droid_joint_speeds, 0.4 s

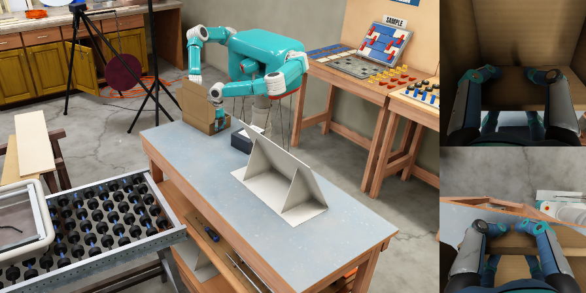R joints 114 14 -129 73 -50 58 99, 498 -83 29, 1 -21 -98, -74 65 -15, 14, tips 0 -14 119, 13 0 121, 0 14 117, -13 0 119. L joints 85 41 -87 88 -87 73 -70, 493 135 33, 0 -5 -100, -68 -73 3, 35, tips 0 31 124, 31 0 124, 0 -17 124, -17 0 124. Torso joints 443. Base. Camera 1669 1507 1067, -55 -63 -54, -75 66 0

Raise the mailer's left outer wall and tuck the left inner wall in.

[0.00, 0.00, 0.00, 0.00, 0.00, 0.00, 0.00, 1.00, 0.000, 0.000, 0.000, 0.000, 0.000, 0.000, 0.000, 0.000, 0.000, 0.000, 0.000, 0.000, -0.20, 0.22, 0.17, 0.11, 0.11, -0.30, -0.20, 0.91, 0.000, -0.032, -0.013, -0.044, 0.000, -0.020, 0.000, 0.034, -0.023, 0.034, 0.000, -0.023, 0.000, 0.000, 0.000, 0.000]
